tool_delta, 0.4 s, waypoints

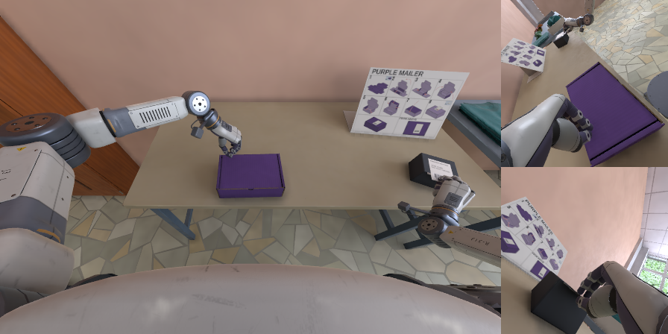R 718 543 320, 60 46 66, 22 -88 42, 0, tips 16 40 124, 21 55 125, 3 53 126, -13 49 122, -27 51 110. L -79 495 417, -10 99 -6, -99 -10 -2, 0, tips 14 -39 124, 21 -48 125, 4 -49 125, -12 -51 121, -28 -53 110. Base. Head 0 54. Camera 1401, 0 81 58, 100 0 0

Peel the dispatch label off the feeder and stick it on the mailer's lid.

R499505498500500500500t501514494i499491497m501493497r500498500l500498500 L500500500t501496499i501498500m500500500r500499500l500500500 E499500
